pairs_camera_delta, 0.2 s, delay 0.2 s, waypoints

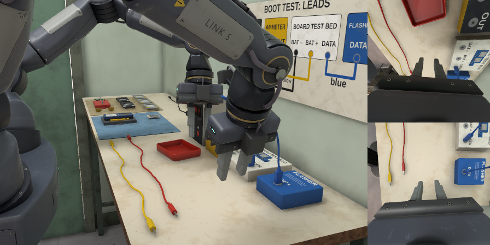R 87 85 608, -9 79 61, 91 -18 37, 30. L 38 26 839, -2 100 -5, 98 2 18, 27. Base. Camera 341, 0 -97 -26

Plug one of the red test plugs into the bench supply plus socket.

R: position x=-60 y=+0 z=+0 rotation rx=-15.2 ry=-2.0 rz=-10.6 grip=+3 | L: position x=-50 y=-10 z=+39 rotation rx=+16.2 ry=+0.5 rz=+5.1 | base forward=+0 left=+0 turn_left=+0.0
